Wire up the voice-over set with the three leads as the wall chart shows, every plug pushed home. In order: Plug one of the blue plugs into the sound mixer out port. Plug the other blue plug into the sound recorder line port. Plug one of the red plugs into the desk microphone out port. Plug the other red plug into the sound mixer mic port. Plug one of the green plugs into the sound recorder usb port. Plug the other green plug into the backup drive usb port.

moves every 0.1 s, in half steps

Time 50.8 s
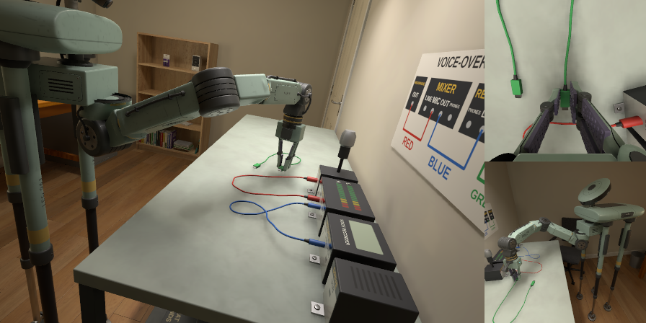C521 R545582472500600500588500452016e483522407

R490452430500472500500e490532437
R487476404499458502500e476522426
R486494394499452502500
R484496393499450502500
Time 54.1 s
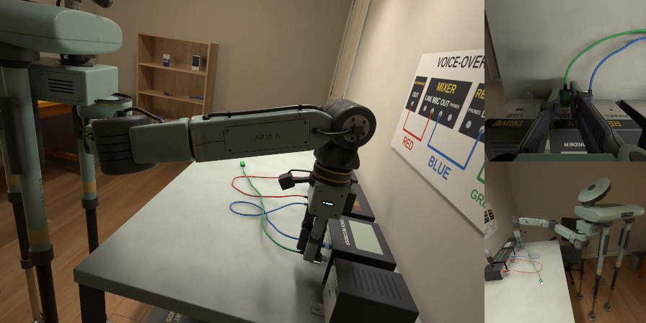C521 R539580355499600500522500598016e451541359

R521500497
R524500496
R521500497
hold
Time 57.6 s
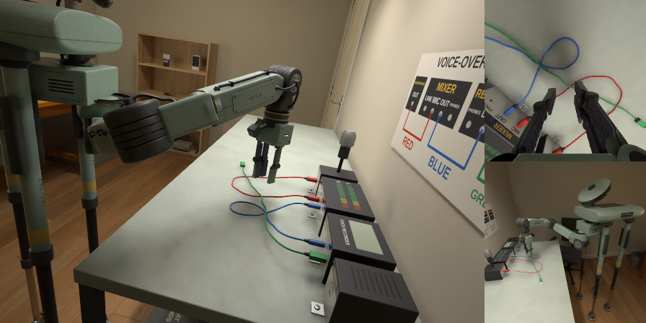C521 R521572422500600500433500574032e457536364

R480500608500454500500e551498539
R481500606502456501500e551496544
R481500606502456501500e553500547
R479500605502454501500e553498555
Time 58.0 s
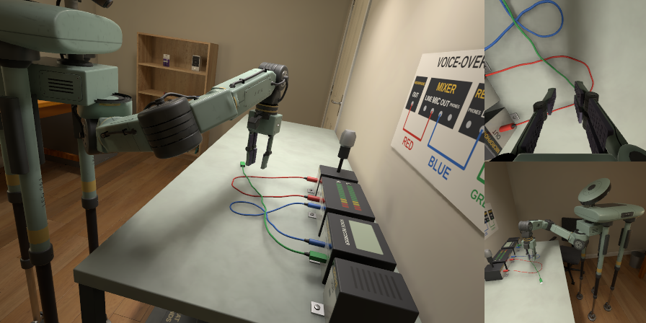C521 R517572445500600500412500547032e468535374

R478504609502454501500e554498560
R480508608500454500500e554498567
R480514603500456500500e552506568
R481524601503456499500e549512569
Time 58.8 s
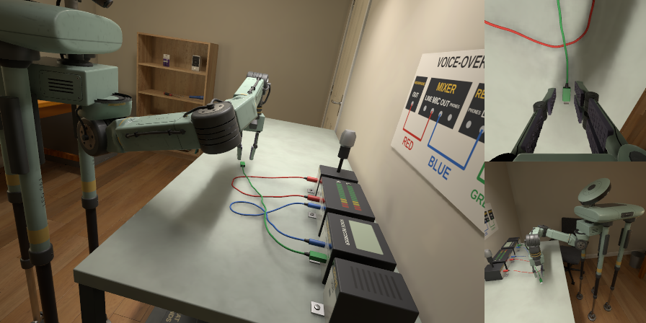C521 R511582481500600499400500495032e487539396

R499506502
hold
hold
hold
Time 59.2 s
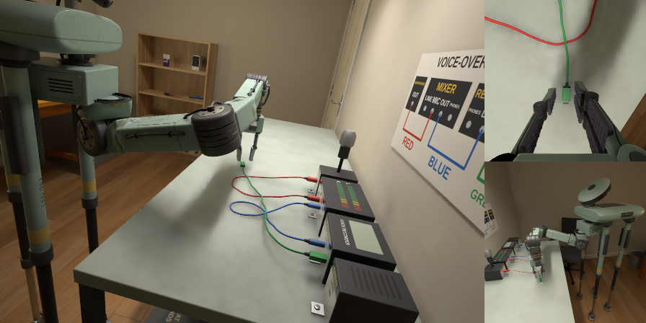C521 R511583481500600500400500494032e487540396

R498512503500504500500
R496524507500508500500
R496534507500508500500
R497532505
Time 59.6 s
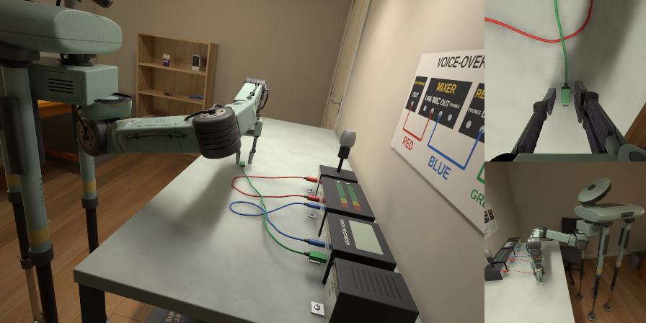C521 R510587482500600500400500498032e487542396

R499522502500502500500
hold
hold
R500498500500500500468
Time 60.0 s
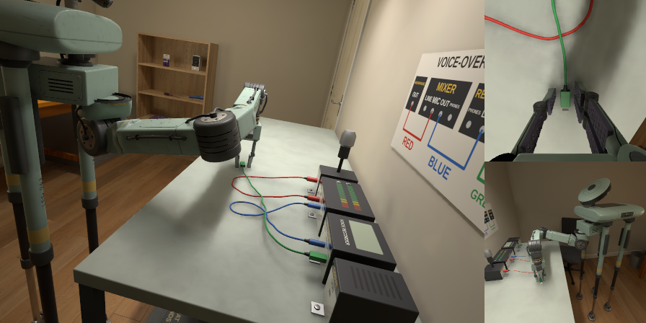C521 R510590482500600500400500499032e488544396

R500500500e497490501
Re497490501
hold
hold
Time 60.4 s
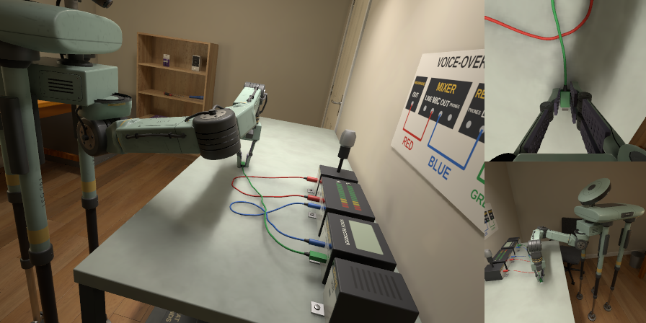C521 R510590482500600500400500499017e487542396

hold
hold
hold
R499484497
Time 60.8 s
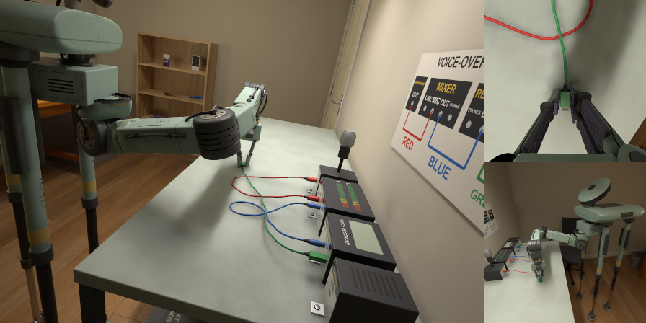C521 R510590482500600500400500499016e487542396

R501466491
R503446473500506500500
R504438453499512502500
R506454426500524500500e464480449
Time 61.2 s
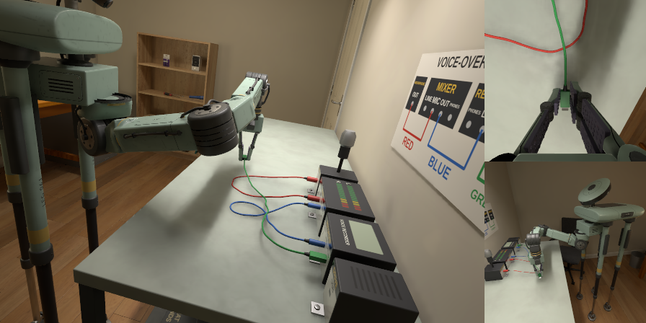C521 R510580477500600500400500503016e484539393

R510476402500534500500e450490429
R512492391500538500500e443498422
R510498390499540502500e442502428
R510498390499540502500e438502433
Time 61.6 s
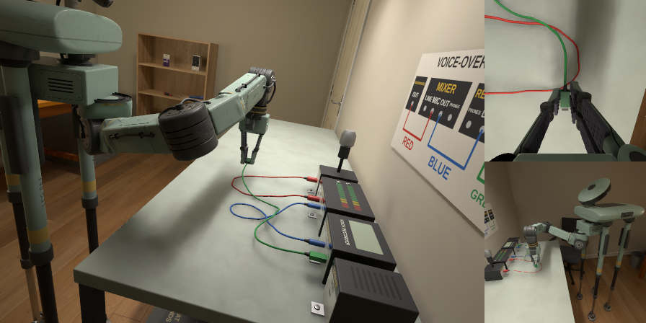C521 R512576455500600501404500529016e473538377

R510498390499540502500e438506437
R512498391497538501500e427486443
R512498391498540499500e423468454
R510498390498540499500e425478458
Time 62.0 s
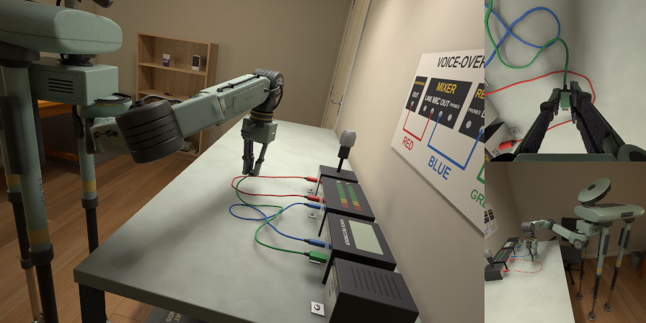C521 R514576432500600500417500555016e457535365

R511498389500540500500e435496461
R511498389500540500500e443504467
R511498393499538502500e449502472
R511498393497538501500e454500478
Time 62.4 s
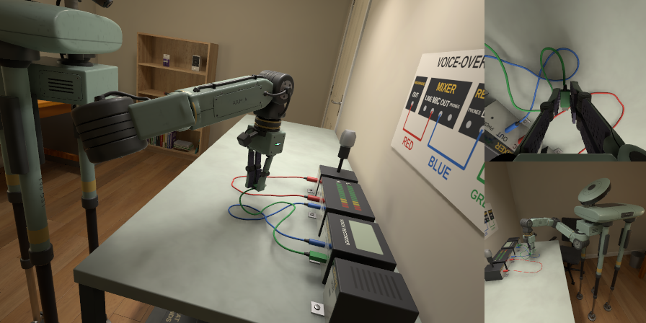C521 R516576409500600501436499577016e444536357

R510498390498540499500e457500482
R510498390498540499500e460502484
R510498390498540499500e468504487
R511498393498538499500e475500491
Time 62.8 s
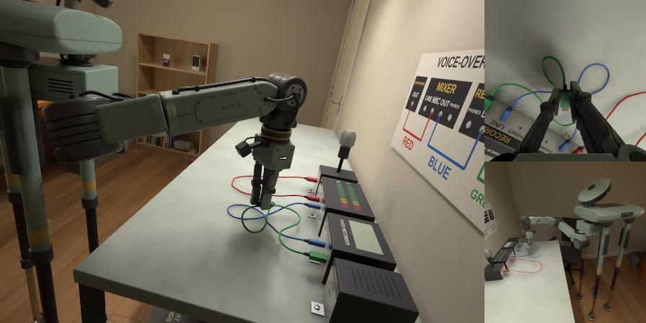C521 R518575385500600500462500592016e436536354

R512498391500540500500e480498494
R511498393500540500500e488498497
R511500393497538501500e494500498
R512502391497538501500
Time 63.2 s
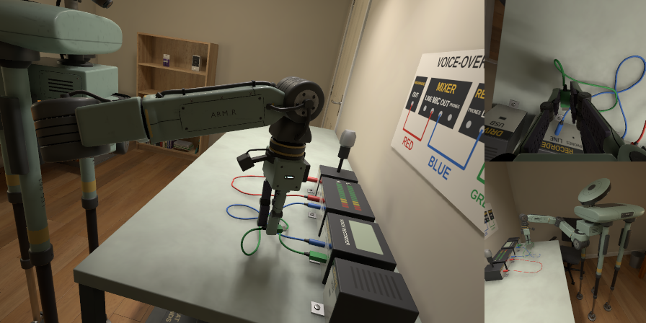C521 R520575362500600501490499599016e433536353

R512506391498540499500e507504500
R515516398498538499500e513506501
R524522406498534499500e527510505
R542524437498522499500e548512514
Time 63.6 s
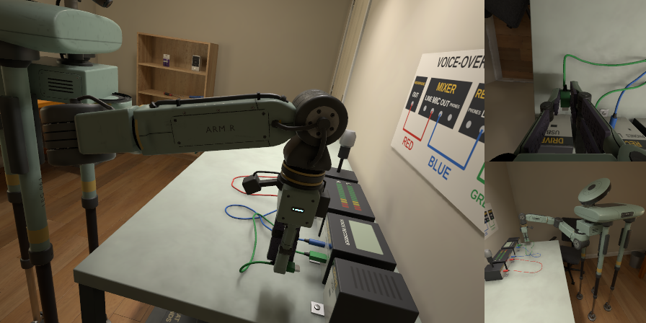C521 R523578339500600501518499598016e437538354

R552520469
R543512492
R524504499
R510500499
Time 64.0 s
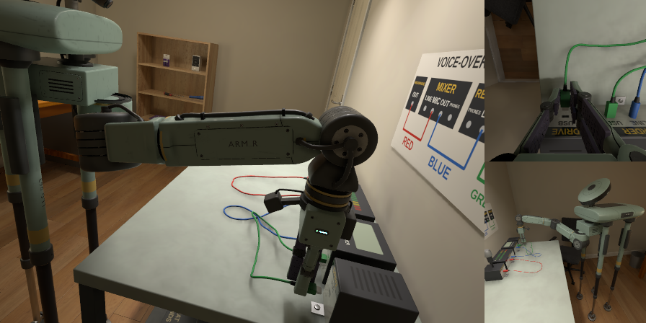C521 R531581335500600500522500598016e446540357

R504500500
R503500502
hold
hold
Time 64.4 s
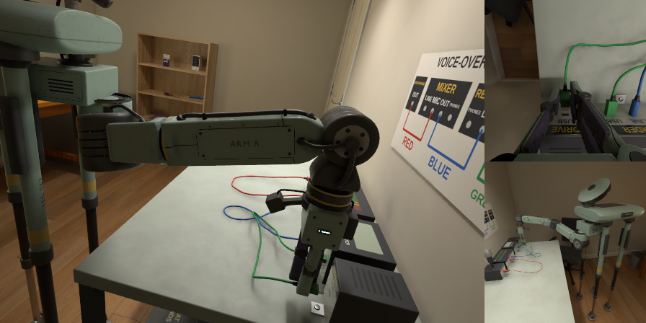C521 R531580335500600500522500598016e446540357

hold
R507500500
R514500500
R520500498
R519500496
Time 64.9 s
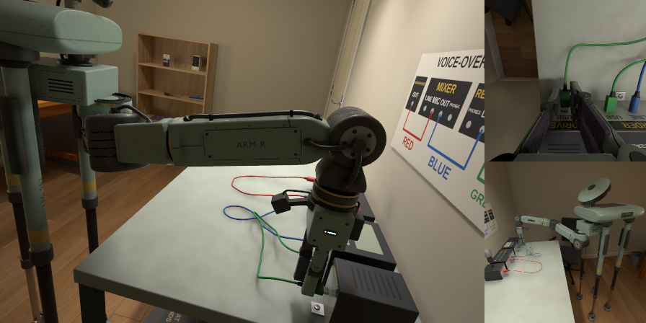C521 R534580334500600501522499598016e449540358

R519500496
R528502494
R528502494496502495500
hold
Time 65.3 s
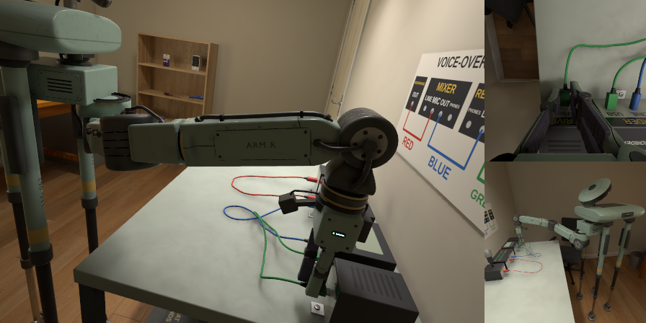C521 R536580334498600501521499598016e454541361

hold
hold
R511500497
R515500498
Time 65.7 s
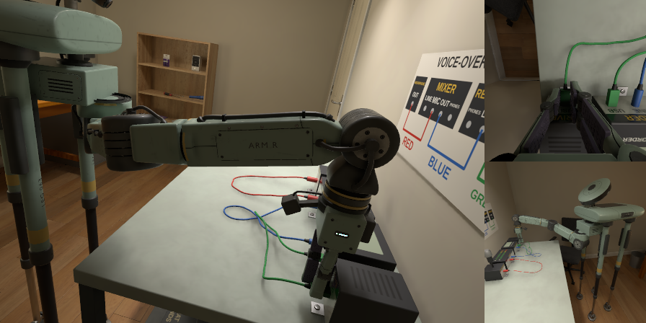C521 R537580334498600500522500598016e454541361

hold
hold
R506500499
R499500502
